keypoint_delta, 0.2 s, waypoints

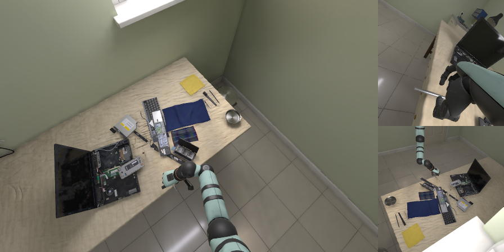R -100 931 26, 0 100 0, -94 0 -33, 15, tips 15 25 108, 23 67 109, 5 44 74, -11 40 66, -27 37 59. Base. Camera 1726, 0 93 38, 100 0 0

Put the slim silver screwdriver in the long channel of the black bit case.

R497505497504500502496500498t500500500i499499500m500500500r500500500l500500499 B500500500
